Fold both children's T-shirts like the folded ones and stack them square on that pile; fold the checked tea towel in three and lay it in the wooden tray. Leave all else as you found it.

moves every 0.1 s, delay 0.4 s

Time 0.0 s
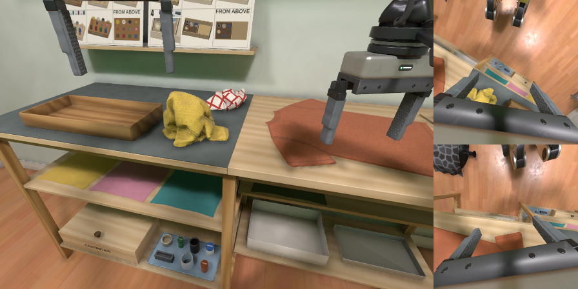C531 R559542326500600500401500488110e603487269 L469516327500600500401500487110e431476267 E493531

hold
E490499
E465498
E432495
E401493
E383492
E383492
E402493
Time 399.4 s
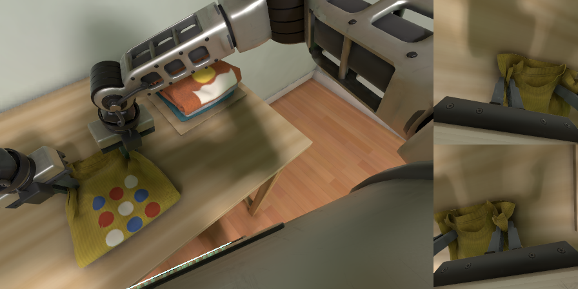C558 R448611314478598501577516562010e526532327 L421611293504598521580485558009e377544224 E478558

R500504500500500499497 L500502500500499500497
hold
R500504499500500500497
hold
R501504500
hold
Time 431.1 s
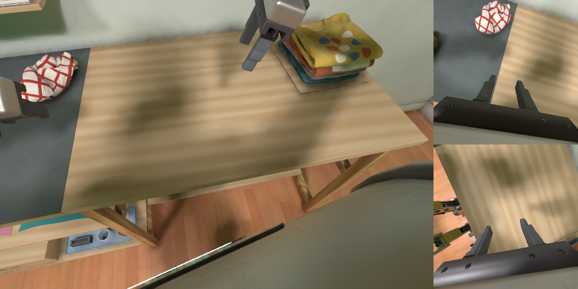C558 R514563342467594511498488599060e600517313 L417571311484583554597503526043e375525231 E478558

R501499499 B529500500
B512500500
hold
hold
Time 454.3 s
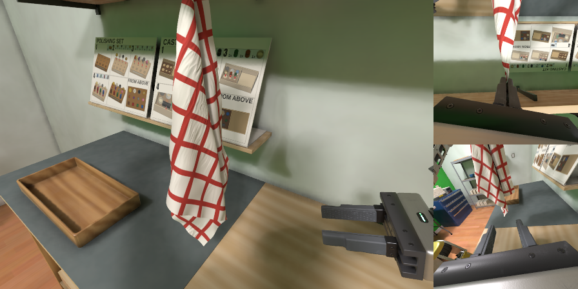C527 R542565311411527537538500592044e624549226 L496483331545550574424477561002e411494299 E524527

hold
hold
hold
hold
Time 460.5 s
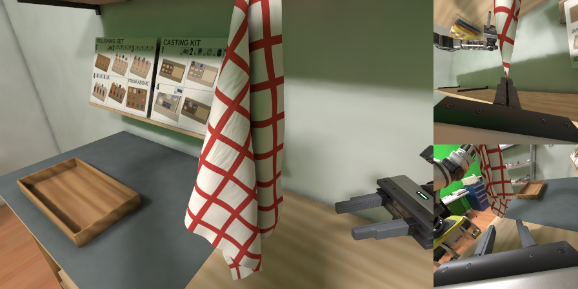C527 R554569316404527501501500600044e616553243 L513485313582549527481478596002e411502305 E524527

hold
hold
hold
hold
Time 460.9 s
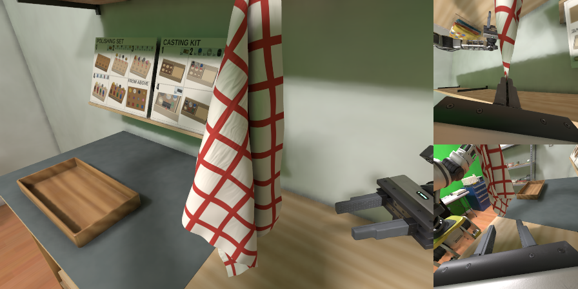C527 R554569316404527501501500600044e616553243 L513485313582549528481478596002e411502305 E524527

hold
hold
hold
hold
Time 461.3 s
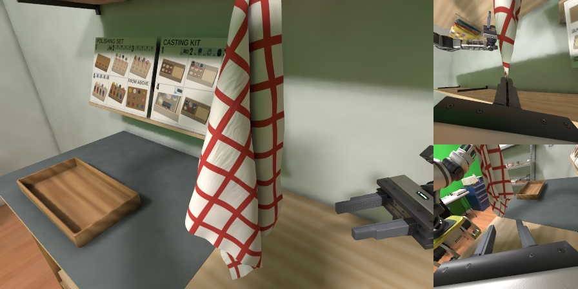C527 R554569316404527501501500600044e616553243 L513485313582549528481478596002e411502305 E524527

hold
hold
hold
hold
hold
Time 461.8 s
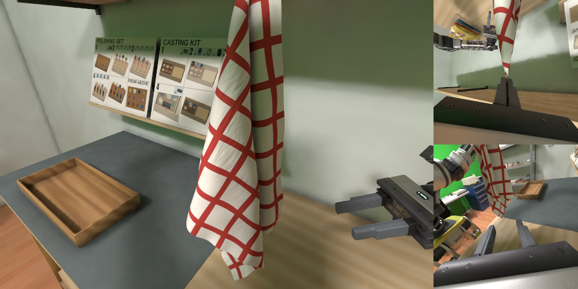C527 R554569316404527501501500600044e616553243 L513485313582549528481478596002e411502305 E524527

hold
hold
hold
hold
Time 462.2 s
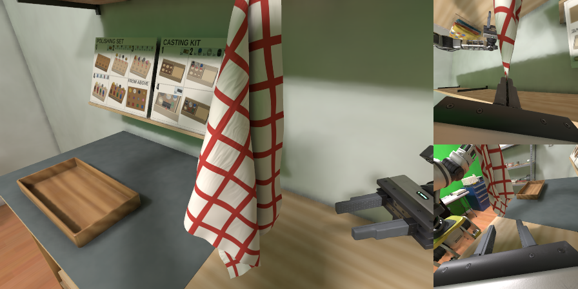C527 R554569316404527501501500600044e616553243 L513485313582549528481478596002e411502305 E524527

hold
hold
hold
R495499500500496500492
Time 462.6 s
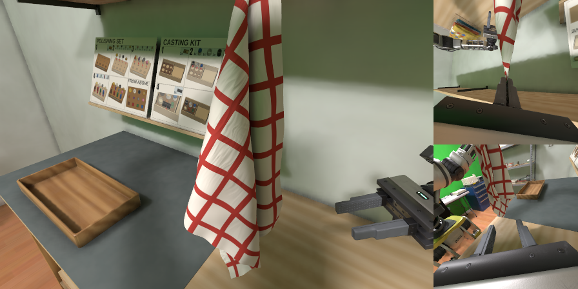C527 R554569316404527501501500600044e616553243 L513485313582549528481478596002e411502305 E524527

R490497501500493500500
R485495501499490500496 L500500500
R482495501499487501500
R480494501500486501500
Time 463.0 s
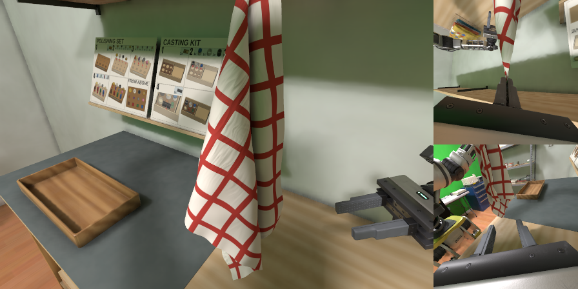C527 R554569316404527501501500600044e616553243 L513485313582549528481478596002e411502305 E524527

R479494502500486501500
R480494501500486501500
R481494501500487501500
R484494501500489500500
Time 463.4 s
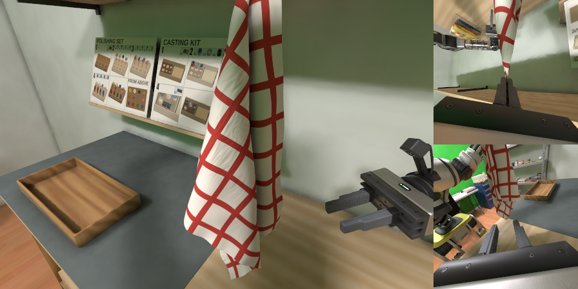C527 R549567316404526487486501599032e611552252 L514485313582550528481478596002e411502305 E524527

R488496501500492500500
R494498500500496500500
R498499500
hold
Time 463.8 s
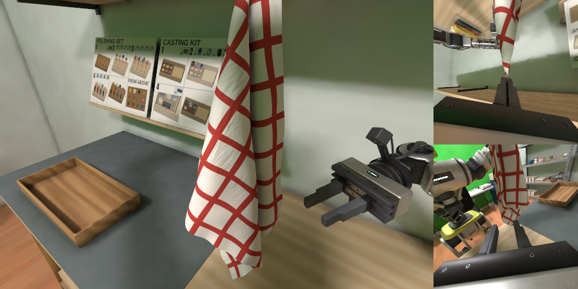C527 R541565316408525469468500595032e600551263 L514485313582550528481478596002e411501305 E524527

hold
hold
hold
R501500501
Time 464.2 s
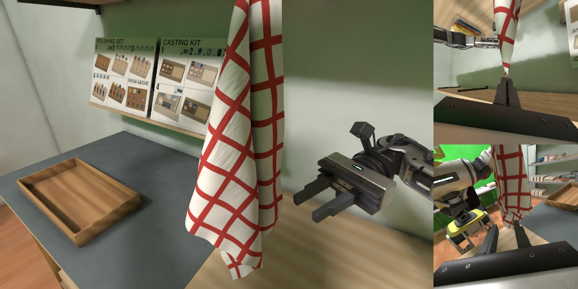C527 R537563317412525461459500591032e596550267 L514485313582549528481478596002e411502305 E524527

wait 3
R497501498
R493502497
R489503495500500501500
R487503494
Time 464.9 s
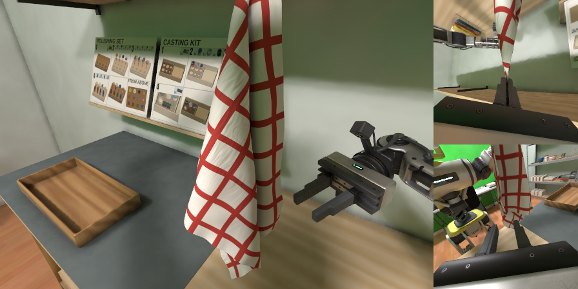C527 R537563317412525461459500591032e595549267 L514485313582549528481478596002e411502305 E524527

R486503493
R486503493e504501497
R486503493
R486502493
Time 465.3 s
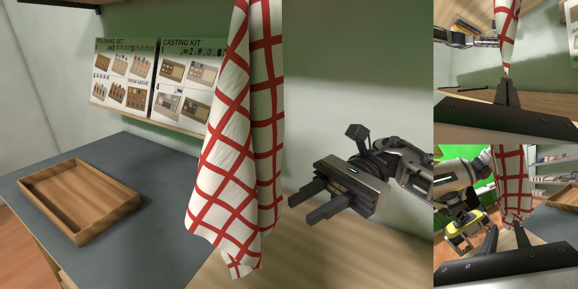C527 R534564315411524461459500591032e596551266 L513485313582549528481478596002e411502305 E524527

R486503493
R486503493
R488503494
R492502495
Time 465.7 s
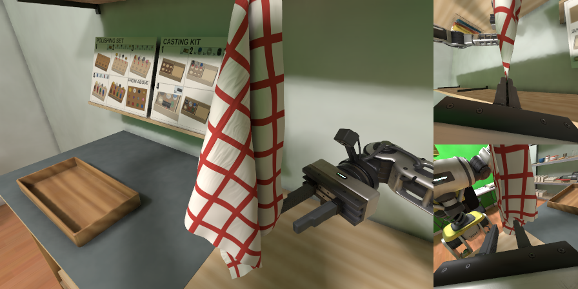C527 R527565312411524461459500591032e598551265 L514484313582549527481478596002e412501305 E524527

R496501498
hold
hold
hold
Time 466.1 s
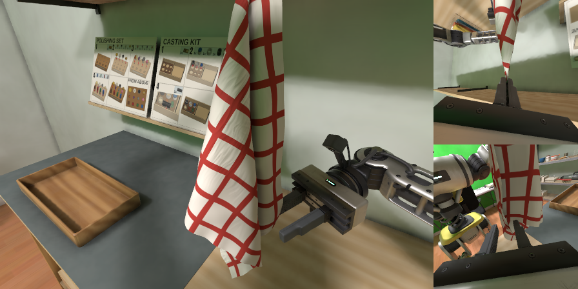C527 R522566309411524461459500591032e598553264 L514484313582549528481478596002e412501305 E524527

R499500499500500501494
hold
R499500499500500500500
R498500500500500500494
hold
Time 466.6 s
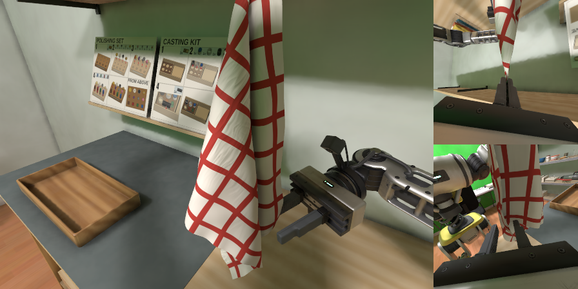C527 R521566309411524461459500591032e598553264 L514484313582549528481478596002e412501305 E524527

R500501500500500500494
R500500500
R500500500500500500495
hold
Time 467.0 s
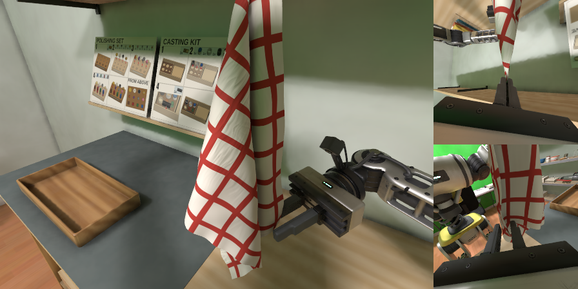C527 R521566309411524461459500591020e598554264 L514484313582549528481478596002e412501305 E524527

R500500500500500500497
hold
R500500500500500500497
hold
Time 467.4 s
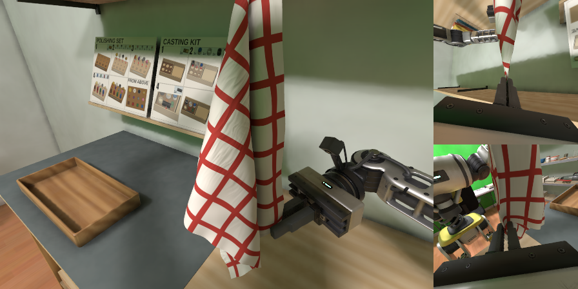C527 R521566309411524461460500591008e598554264 L513484313582549528481478596002e412501305 E524527

hold
R500500500500500500504
hold
R503499499500501499492 L500500500500500501492
R507498497500504498500 L500500500500499501500
R513496494500507497500
R518494492500508495500 L500500500499498500500
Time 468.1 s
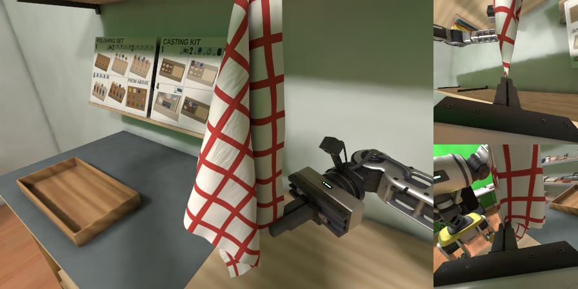C527 R521566309411524461460500591002e598554264 L514484313582549528481478596002e412501305 E524527

R521493491500509494500 L499501501499497501500
R521492491501510494500 L498501501499497501500
R521491491501511495500e524485473 L498501500
R521491491500511495500e522485472 L498501501499498500500
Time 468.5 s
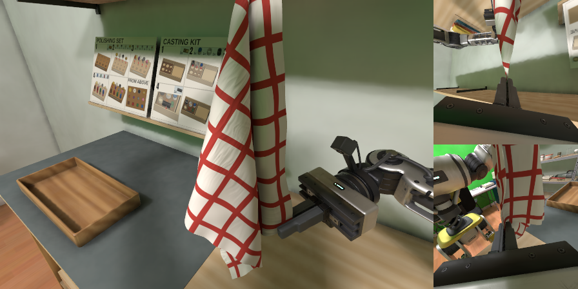C527 R525565307410527467466501594002e602553260 L514484313582550528480478596002e412501305 E524527

R520490492500510495500 L498501501499497501500
R520490492500510494500 L498501501499497501500
R520489492500510494500 L497502501499498501500
R519488491500510495500 L497502501499498501500
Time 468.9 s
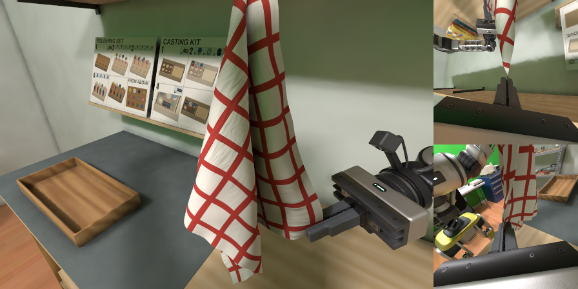C527 R532562304408534479479502598002e613548250 L513485313580551531477479595002e412500304 E524527

R518488491501510495500 L497502501499498501500
R519488492501510495500 L498502501499498500500
R519486492502509495500 L497502501499498500500
R519484491503508495500 L496503501499498501500
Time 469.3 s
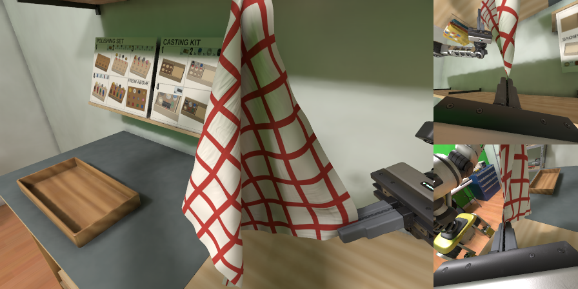C527 R541558300409542494495503600002e620543238 L512486314578553533474480594002e412500304 E524527

R519482491503508496500 L496504501498499501500
R520481491503508496500 L496504502498499501500
R520481491503509496500 L495505502498499501500
R519480491503509496500 L495506501499498501500
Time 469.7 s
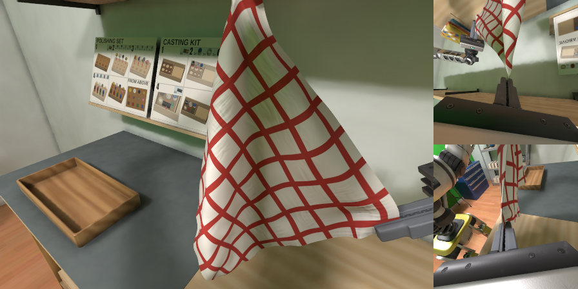C527 R550551296413549509511501599002e625538227 L511487314577554535471481594002e411500303 E524527

R517480491503508496500 L494507501499498501500
R516482492503508495500 L494507502
R514484493503508495500 L494508503498499501500
R512485494503508496500 L494509502498498501500
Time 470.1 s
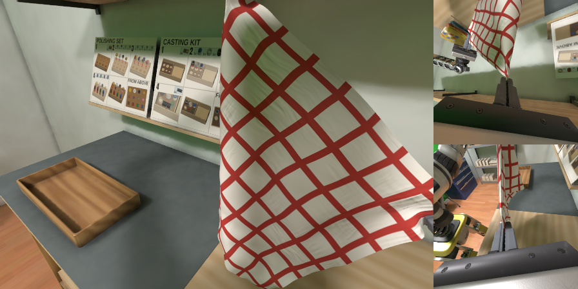C527 R559543292419554523524495597002e627534216 L509489315575556535469484594002e410501303 E524527

R510488495503508495500 L493510502498498501500
R509490496504508494500 L493512502
R508491497505508493500 L492515503499499501500
R507492497505508493500 L492518503498499502500
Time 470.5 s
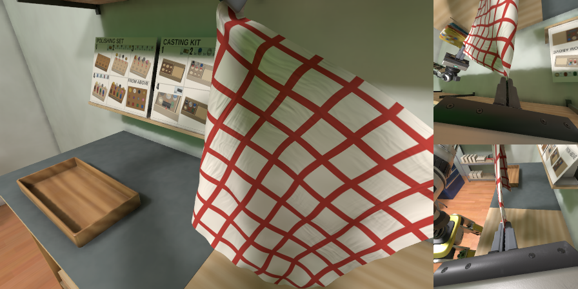C527 R565536289426558534534488593002e627531207 L506492316574557535467485593002e408503303 E524527

R507493497505508492500 L491522503498499502500e489510495
R507494497505507492500 L491524503499499502500
R507495498505507492500 L491525503499498502500
R506496499505507493500 L492525504498498503500
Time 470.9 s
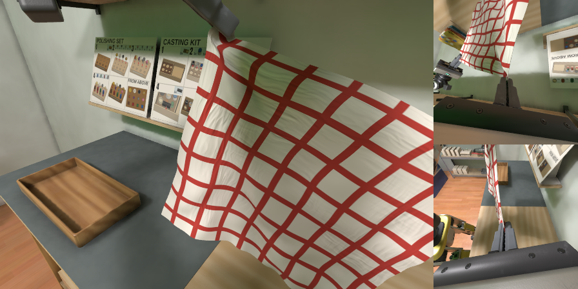C527 R568531287435561545542481588002e627530202 L504497316573558535466487593002e405506303 E524527

R505496499504507493500 L493525504
R504497499504505492500 L493525504499499504500
R503498499503504492500 L493526504499499504500
R503498499502504492500 L493527503499500505500
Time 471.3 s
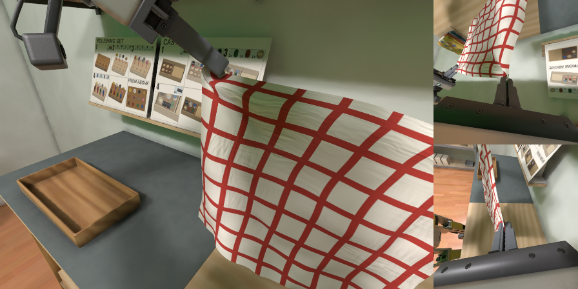C527 R570528286449564557549467581002e626529199 L502509317572561534465489593002e401511301 E524527

R502498500502504493500 L493525503499500505500
R502498500502503495500e499495499 L494520503
R503499500502502497500 L495513503500499503500
R504499499501501498500 L496506503
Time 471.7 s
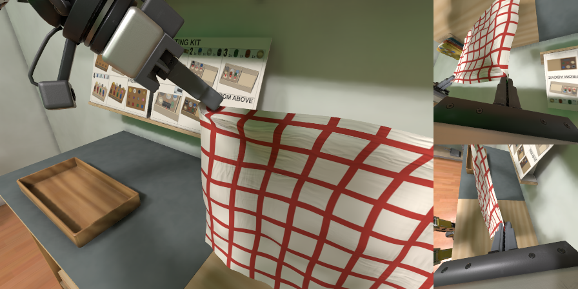C527 R570527286460566564551458575002e626527199 L500520318570564532465490593002e398516300 E524527

hold
R504499499
L496501502
hold
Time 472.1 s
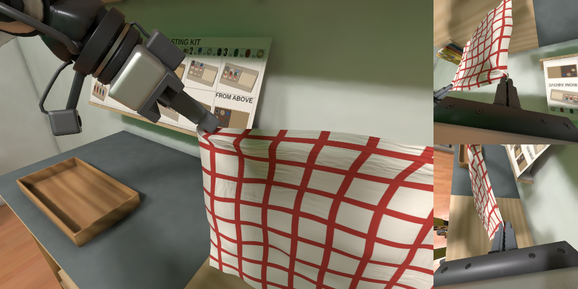C527 R570527287467567567550452572002e626525199 L500526318568566531466491594002e396520300 E524527

hold
E496502
E477513
E448528
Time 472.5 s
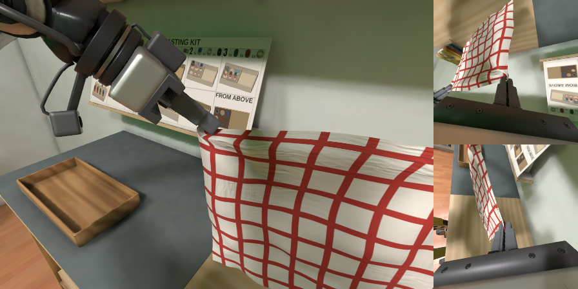C527 R570527287467567567550452572002e626525199 L500527318568566531466491594002e396520300 E524527

E422542
E414546
E429538
hold
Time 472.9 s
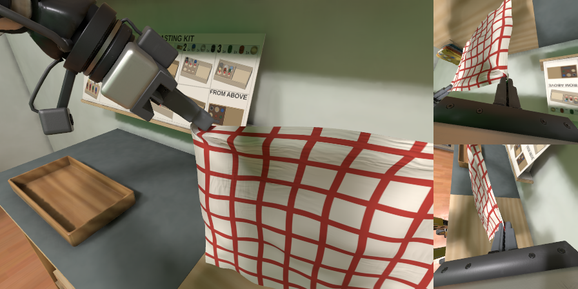C529 R567526290464567565546452575002e627524206 L495526318566566534462491592002e393519295 E521529

hold
hold
hold
hold
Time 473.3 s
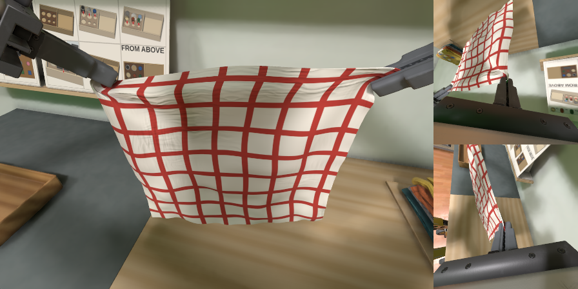C538 R545523308446567551522452585002e628521246 L469523313553566553436491576002e378515261 E504538

hold
hold
hold
R502499501 L497501501
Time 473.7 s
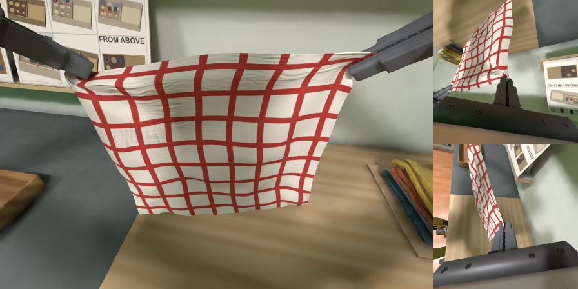C540 R540522311443567548516452586002e627520254 L463522311550566556431491572002e376515253 E500540

R501499501 L498501501
R500499501 L500500500
R499500500 L500500500
L500500500
hold
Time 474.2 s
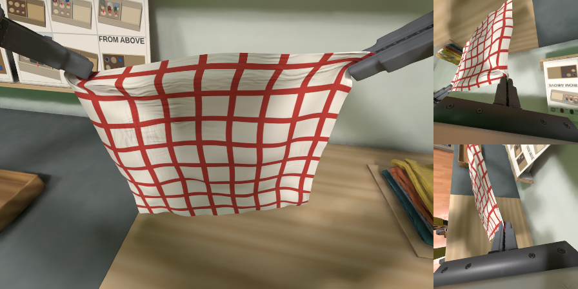C540 R540522311443567548516452586002e626520255 L463522312549566556431491572002e376515253 E500540

hold
hold
hold
hold
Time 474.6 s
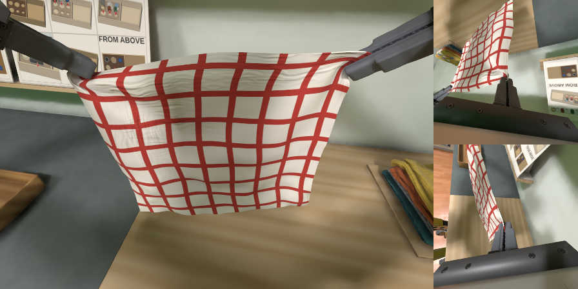C540 R539522311443567548516452586002e626520255 L464522312548567556431490571002e377514254 E500540

hold
hold
hold
R499501505501499499500 L497501497497499499500
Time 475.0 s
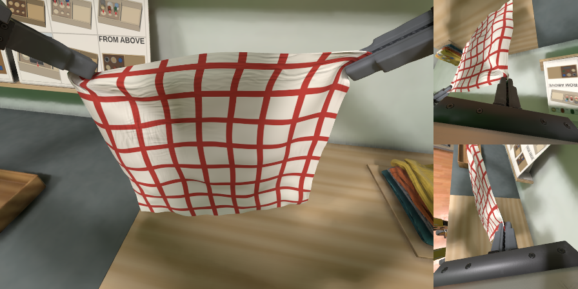C540 R539522311443567548516452586002e626520255 L464522312548567556431490571002e377514254 E500540

R496502511503497497500 L495503494495498498500
R493504516505495495500 L493504491493498497500
R491505519507494494500 L493505488491498495500
R490505520507493493500 L493505487490498494500
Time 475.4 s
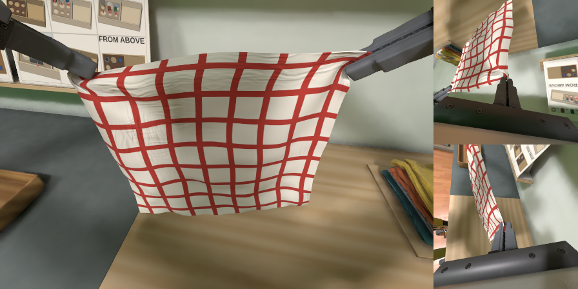C540 R539522311443567548516452586002e626520255 L464522312548567556431490571002e377514254 E500540

R489505519507493493500 L494506488490497495500
R488505519508493493500 L494505488489497495500
R488506519508493493500 L495505488489498494500
R487506518507493493500 L496505489490498494500
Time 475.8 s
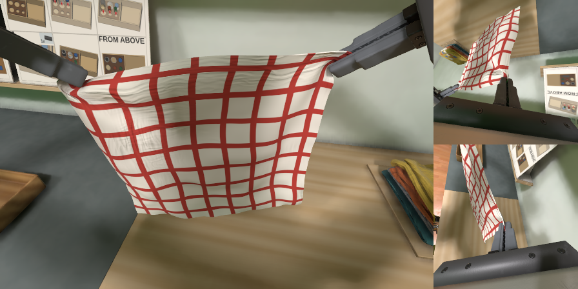C540 R536523317444567549508446584002e624519261 L462523308551569551429501570002e375516251 E500540

R487505518507493493500 L497505490490498495500
R487505517507494494500e490495514 L497505491490498495500
R487505516507494494500 L498504492490498495500
R486505515507494493500 L498505491489498497500
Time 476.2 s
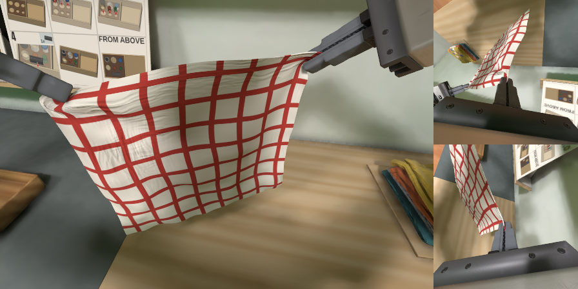C540 R531525325446567551494437577002e620517268 L460526303555572543427517566002e373519248 E500540

R486505515506494494500 L498505492488498498500
R485505515506494494500 L499505492488498498500
R485505514506494494500 L499505492488498499500
R484504513506495494500 L499505492489498499500
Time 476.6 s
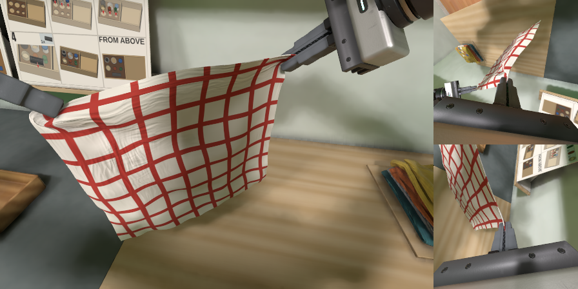C540 R525528332448567553480431569002e615516275 L459528299560573534427532560002e373522245 E500540

R484504513505495494500 L499504493489498498500
R483504513505494494500 L499504493489498498500
R482505512506494494500 L499505493488498499500
R482505512506495494500 L500505494488498499500
